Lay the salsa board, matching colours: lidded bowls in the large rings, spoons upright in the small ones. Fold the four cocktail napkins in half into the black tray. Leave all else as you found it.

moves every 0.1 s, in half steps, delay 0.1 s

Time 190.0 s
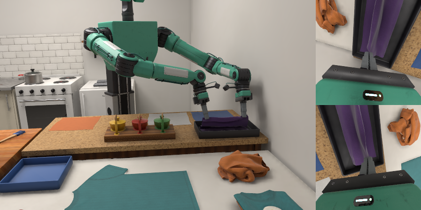C514 R562605586519593469503467405002e463530581 L610606587500595468498532595002e589547696

R497532477 L497532477
R497530484 L496530482
R497522488 L497524488
R497516493 L497516493
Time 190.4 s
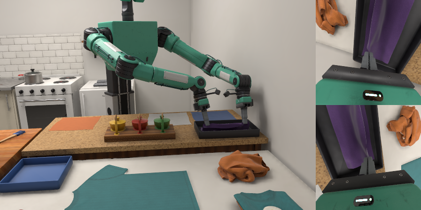C514 R562612582520592467502466406002e463533582 L609613583501594466498534594002e586549692

R498508496 L497506499
L498500501
hold
hold
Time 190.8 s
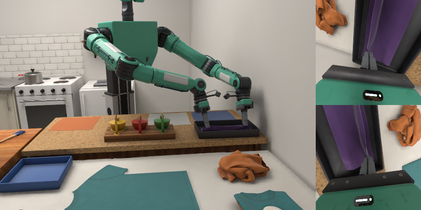C514 R563613582520592467502466406002e463534583 L610614583501594466498534594002e585550691

R497498497 L496496495
R497498493497502499500 L496498491497500499500
R497498488496502500500 L496498486496500500500
R496500486 L496500486496502500500
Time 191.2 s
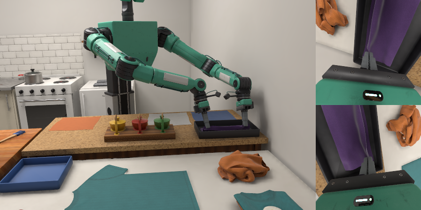C514 R562613580520592465502464407002e463534583 L610614581501594465498535594002e584550690

R497504488500500500500 L497502488500502500500
R496508491504500500500 L497506493504500500500
R497512497509500500500 L495510498509500500500
R497514503513500499500 L495512504513500499500
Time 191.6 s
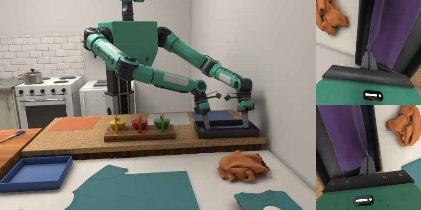C514 R562615578519593468502467406002e463535583 L609616579500594467498533594002e582549686

R497512508515500500500 L499512507515500500500
R497508508517500499500 L497510508517500499500
R497506508517500499500 L495506509517500499500
R497506508515500500500 L495502509515500500500
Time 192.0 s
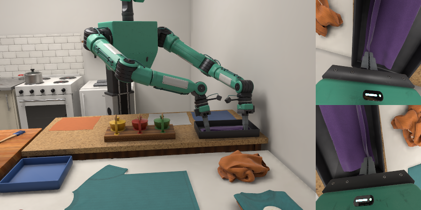C514 R562618580520596479502478402002e462537583 L609619581500598478498522598002e580547680

R497504508511500500500 L497502508511500500500
R497502508509500500500 L496502506508500499500
L497498503504500500500
hold
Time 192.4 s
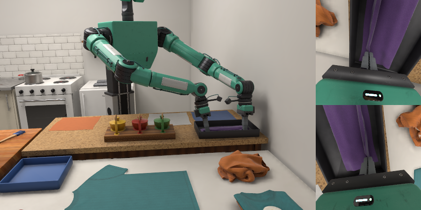C514 R562619581519597485502485401002e462538584 L609619581500599484498516599002e578545676

hold
hold
R498496501500500500534 L497498503500500500534
hold
hold
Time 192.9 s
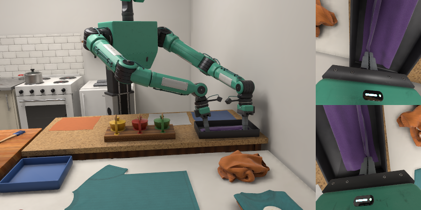C514 R562618581519597485502485401021e462538584 L609619581500599484498516599017e578545676

L496496502
R496498502
hold
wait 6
R497470503493500499500 L496468506495498498500
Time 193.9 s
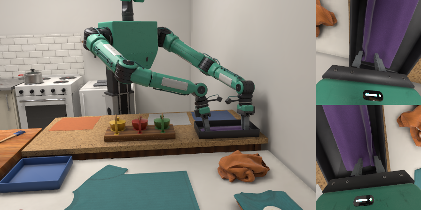C514 R562618581519597485502485401036e462538584 L609619581500599484498516599036e578545676

R497442508488500499500 L497440512488498499500e539494544
R498426516488500499500 L500426520488500499500
R497432523491500500500 L498432525491500500500
R498444521494500501500 L496442521494500501500
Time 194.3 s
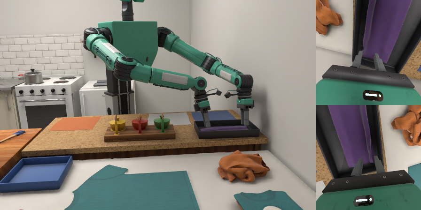C514 R562607583520596479502478402036e461531580 L609608584501598478498522598036e586544687

R498458514 L497456517
R498476510498500501500 L497474508
L497490503500500500500
hold
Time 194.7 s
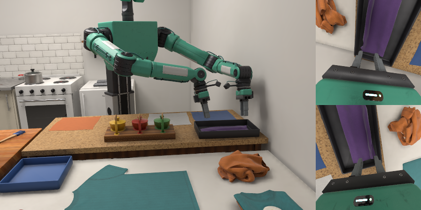C514 R562600585519595476502475403036e462529579 L609601587501597476498524597036e589543691

L496498502
R496498502502500499472 L496500502500500500472
R497506503504500498500 L496508502502500499500
R497518503506500499500 L497518503504500500500
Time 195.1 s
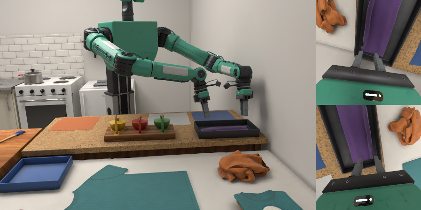C514 R562600586520595477502476403036e461529579 L609601587501597476498524597015e589543691

R498532505509500500500 L496530506509500500500
R498540505511500500500 L498540505511500500500
R497544508513500499500 L498544505513502499500
R496544506511500500500 L496544506513500499500
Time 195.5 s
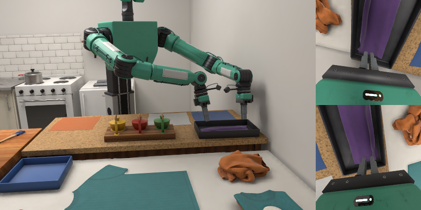C514 R563608587520597483502483402006e461534581 L609609588501598482498518598006e586545687

R496540506511500500500 L495538504511500500500
R497534503508500499500 L497534503509500500500
R497526499506500499500 L499526503
R498518501504500500500 L496518502504500500500
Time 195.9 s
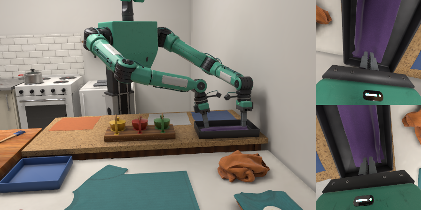C514 R563616587520598490502490401006e461538583 L609617588500599490498510599006e582546682

R496508502 L496508502
hold
hold
hold
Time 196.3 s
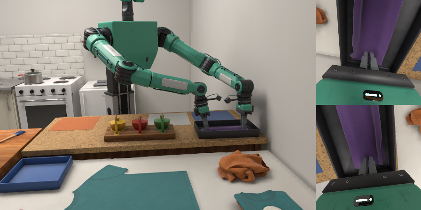C514 R562618587519598492502491400006e461539584 L609619588500600491498509600006e581546680

hold
R498498501 L496498502
L496500502
R498500501
hold
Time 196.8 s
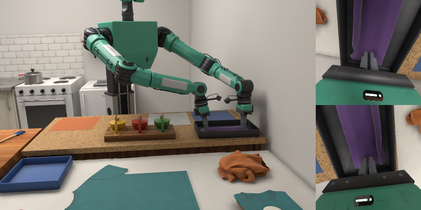C514 R562618587519598492502491400006e461539584 L609620588500600491498509600006e581546680

R498500501 L498498501
L498500501
hold
hold
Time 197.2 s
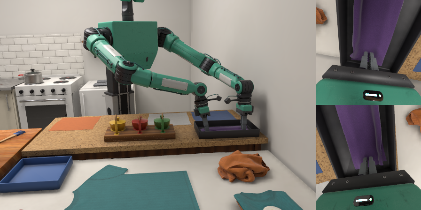C514 R563619587519598492502491400006e462539584 L609620588500600491498509600006e580546680

hold
R496498502 L497496503
R497500503 L496498506
R497500508 L496498511
R499500512 L497500512
R497500512 L497500512
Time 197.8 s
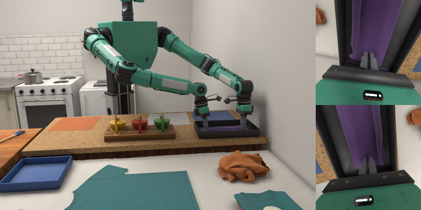C514 R563619588519598492502491400006e462540584 L609620589500600491498509600006e581547682

R497500512 L497498512
R496500511 L497498512
R497500512 L499498512
R498500510 L497498508500502500500
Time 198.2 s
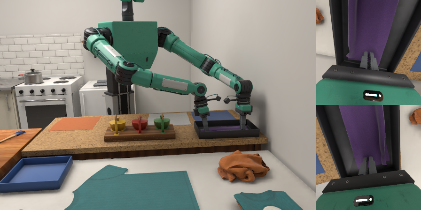C514 R562619591519598492502491400006e462540585 L609621591500600491498509600006e582548685

R499500507 L497498508
R497500503
hold
hold
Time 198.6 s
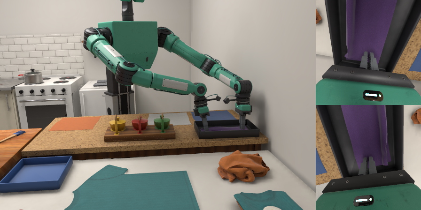C514 R563620592519598492502491400006e462540585 L609621593500600491499509600006e583548686

L496498502
hold
R498500501 L496500502
L496502502
R498502501
L498500501
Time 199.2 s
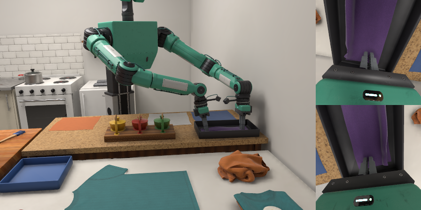C514 R563620592519598492502491400006e462540585 L609621593500600491499509600006e583548686

L498500501
hold
L498500501
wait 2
R497502503 L497500503
R497502508 L497500508
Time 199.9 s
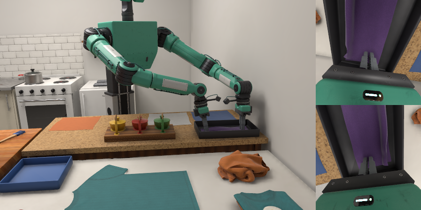C514 R563620592519598492502491400005e462541585 L609622593500600491499509600006e582548685

R496502511 L497498512
R497502512 L498500514
R497502512500502500500 L497500512
R496502511 L498500510
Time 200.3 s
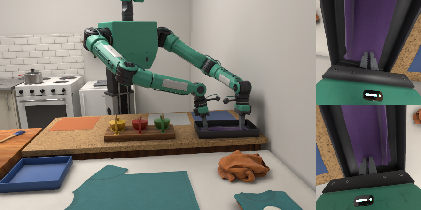C514 R563620594520598491501491400005e462541585 L609622595500600491499509600006e584549688

R497502508
L497500503
hold
R496502502
hold
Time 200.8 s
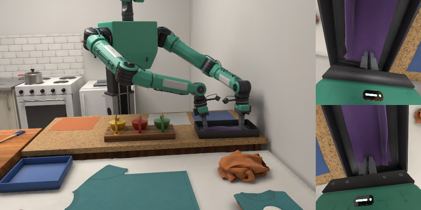C514 R563620595519598491501491400005e462541586 L609622595500600491499509600006e584549689

R496490502 L499488503
R496472502 L497468503
R496446502 L496442502
R495422502 L495420502
R495430502 L495428502
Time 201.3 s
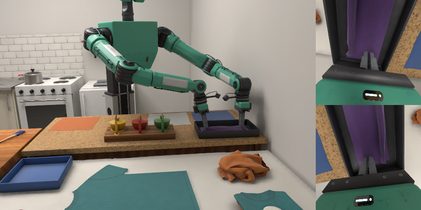C514 R562613595519598491501491400006e461536582 L609614596500600491499509600006e587547691

R496462502 L497460503
hold
hold
hold
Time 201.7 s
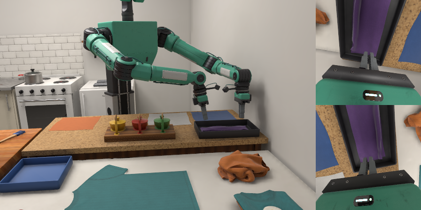C514 R562606595519598491501491400006e461534581 L609607596500600491499509600006e588545692

hold
hold
R494496501
hold
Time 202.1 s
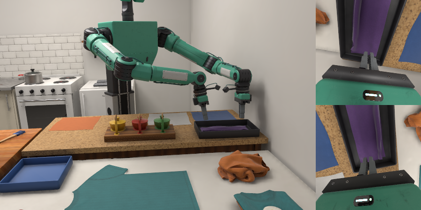C514 R562606595519598491501491400006e461534581 L609607596500600491499509600006e588545692

hold
hold
R484472518502500499537 L484468518500498500536
R469448538503500501500 L469444538
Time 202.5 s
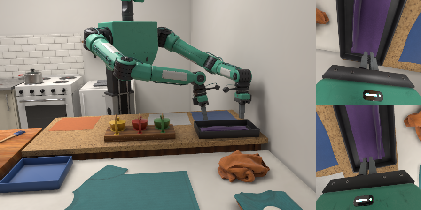C514 R562606595519598492501491400006e460533580 L608607596500600491499509600006e589545693

R453448556 L455446557502500499500e528494553
R444466566503498501500 L447466567504500500500e522500556
R441480570503498503500 L444480571505500502500e517506558
R440486568504500505500 L443484569
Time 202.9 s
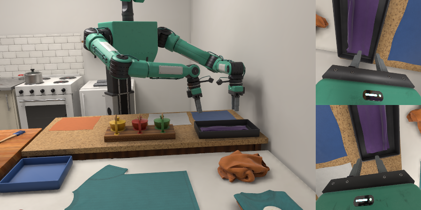C514 R552596607519598493502493400043e454531576 L599597608500600492498508600042e594545707

R435488566 L437486565503500503500
R428490560504500505500 L431488561503500503500
R419494549 L422492552504500505500
R414498538504500505500 L417498541504500505500
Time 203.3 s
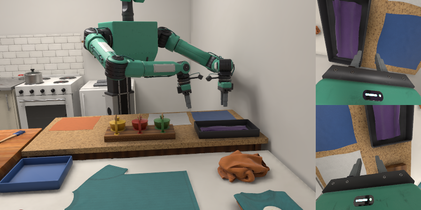C514 R539594620516599495502495400043e449533573 L587595621499600494498506600042e596547717

R412504528504500505500 L410504529504500505500
R410506520504500505500 L408506519504500505500e488516492
R408508514502500505500 L407508513504500505500
R406508511502500505500 L408508510
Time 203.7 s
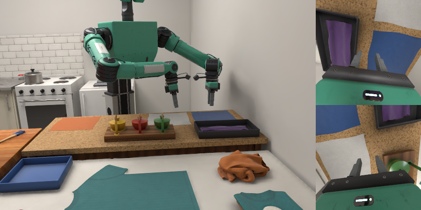C514 R521595625514599498502497400043e437534570 L569596626496600497498503600042e593551717

R406510511504500505500 L409510512503500503500
R408510510504500505500 L409508512504500505500
R409516512 L410512509504500505500
R415524511502498504500 L416524508502500505500
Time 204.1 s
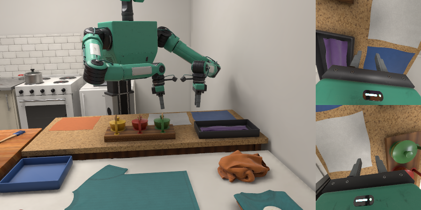C514 R502597627511599500502499400043e423536567 L550598628493600499497501600042e589557713

R442542508502498504500 L444542507
R471556504 L471556504
R490554502e492520506 L490554502e490514502
R498540501 L499540503
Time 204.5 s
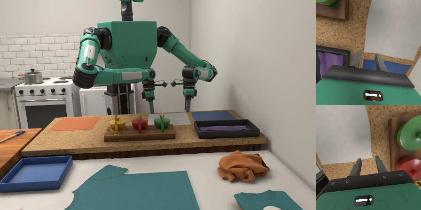C514 R491607628509600501503500400043e416541568 L539607629491600500497500600042e585562713

R499520503 L501518502
R497506503
L498498501
hold
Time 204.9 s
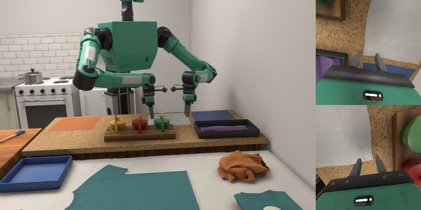C514 R491611628509600501503500400043e416542568 L540611629491600500498500600042e584563713

hold
hold
R503498501
L501498502
hold
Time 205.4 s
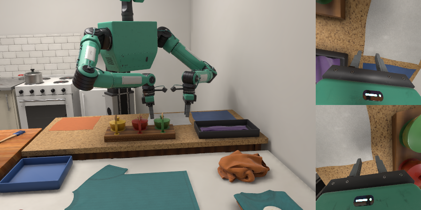C514 R492611628509600501503500400043e416542568 L540611629491600500497500600042e584563713

hold
hold
R499516503500502500500 L498514501
R499530503 L496530502
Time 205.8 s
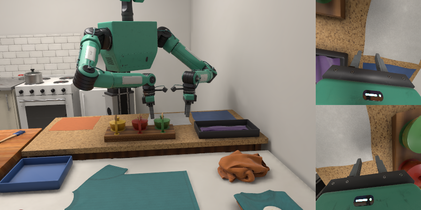C514 R492611628509600501503500400043e416542569 L540611629491600500497500600042e584563713

R497538503 L496540502
R499536503500502500500 L496538502500502500500
R500532504 L497532503
R499522503 L497522503
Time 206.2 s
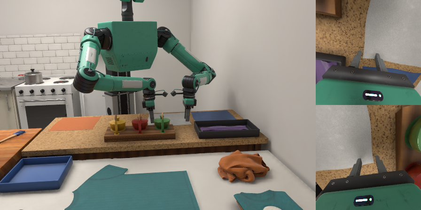C514 R492619629509600501501501400043e416546571 L539620629491600500498500600042e582566714

R497512503498500501500 L499512503
L498504501
hold
hold
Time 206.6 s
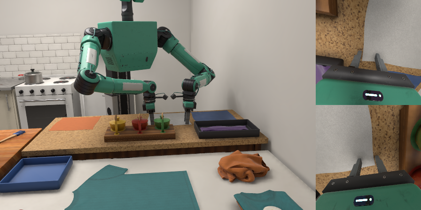C514 R492621629508600500501500400043e416547571 L539622629491600500498500600042e582566715

hold
R498500501 L498500501
R498504501 L498504501
R500506500 L497506503
R500504500 L497506503
R500506500 L498506501
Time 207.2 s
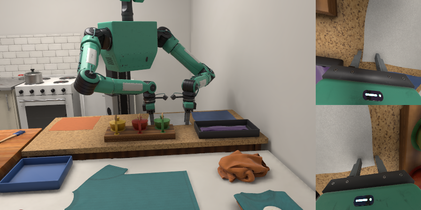C514 R492622629508600500501500400043e416547571 L539623630491600500498500600042e582566715

hold
R500504500
L498506501500500500500
hold
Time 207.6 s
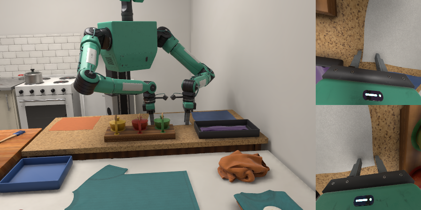C514 R492622629508600500501500400043e416547571 L539623629491600500498500600042e581566714

hold
R500504500500500500492 L499506503498500501492
L499504503
R500504500497500499492
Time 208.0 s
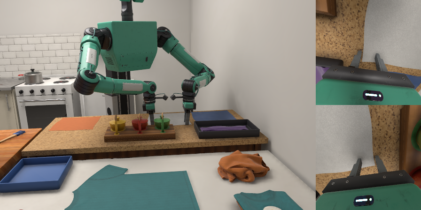C514 R492622629508600501501501400035e416547571 L539623629492600500499500600042e581566714

hold
R499504498497502499492
hold
R498504496500500500492 L497504499500500500492
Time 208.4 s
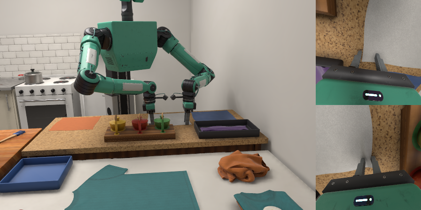C514 R492622630509600500501500400020e416548571 L539623630491600501499499600035e582566714

hold
R498504496498500501495 L498504496498500501492
R498506496
R498506496497500499497 L499504498497500499492
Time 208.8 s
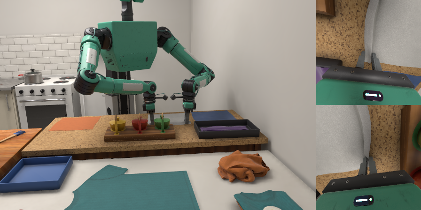C514 R492622630508600501501501400007e417548571 L539623630491600501499499600020e581566714

hold
R498504496 L499504498498500501495
hold
R498506496500500500497 L499506498498500501497
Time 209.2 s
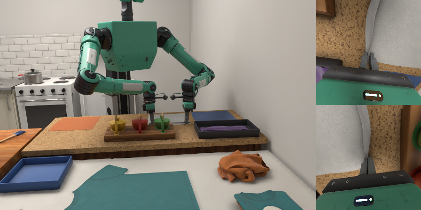C514 R492622630509600500501500400002e416548571 L539623630491600501499499600007e581566714

hold
L499504498500500500497
hold
hold
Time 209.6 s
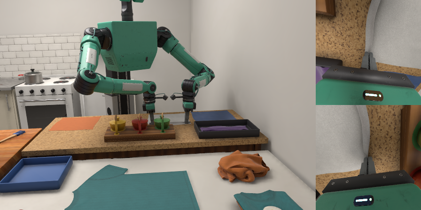C514 R492622630509600501501501400002e416548571 L539623630491600501499499600002e581566714

R498504496
hold
R498506496
hold
hold
hold
R498504496 L498506496
hold
R498506496 L499504498
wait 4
R498486496496500500500 L498486496496500500500
R498464496494500501500 L498464496
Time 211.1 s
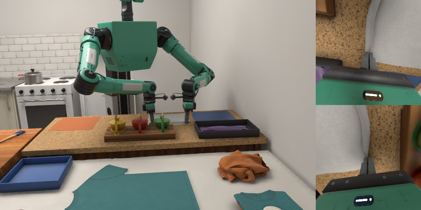C514 R492621629509600500501500400002e416547571 L539622630491600500499500600002e582566714

R500438500494500501500 L499436498494500501500
R499422503492500501500 L499420503491500500500
R499412503491500500500 L499412503490500498500
R500412500488500499500e524458485 L498412501490500498500e521472493
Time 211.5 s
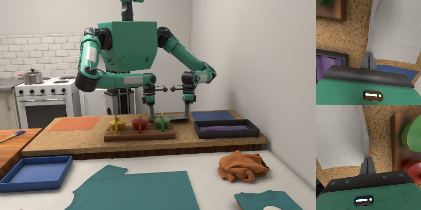C514 R492606629509599494501494400002e419542569 L539607629492599494499506600002e585563715

R499414498488500499500e527456486 L499412498489500500500
R499414498488500499500e530456489 L499414498488500499500
R500414500488500499500e530456489 L497414499488500499500
R500414500488500499500 L497414499488500499500
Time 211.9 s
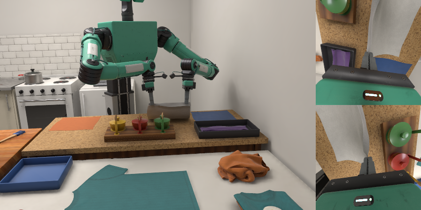C514 R492588628510599486501486401002e425532566 L539589629493599486499514599002e589557714

R500414500488500497500 L498412501488500499500
R500414500488500497500 L498412501488500499500
R500414500488500499500e536418488 L498412501488500499500
R500412500488500499500e543382490 L500414500488500497500e523452483
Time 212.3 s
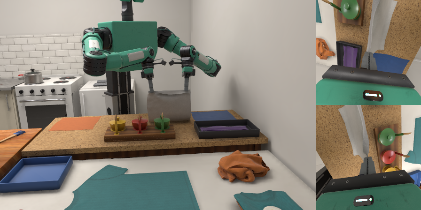C514 R492570628512597478501478402002e432521564 L539571628494597477499523597002e592552711

R508412499486500498500e544364496 L508414499488500497500e533436490
R522418499488500497500e539372505 L521420497488500499500e530442500
R543436498490500498500e541406515 L541436499488500499500
R564456496491498500500 L563454499490498498500
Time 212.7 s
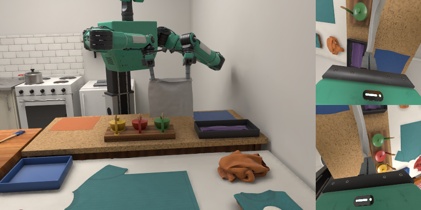C514 R497554627514594470501469405002e441495565 L544555628495595469499531595002e598541712

R579476496493498499500 L578476498494498496500
R583490496494500496500 L583490496494498496500
R583498494 L583498496
R583498494497498497500 L582498497497498497500
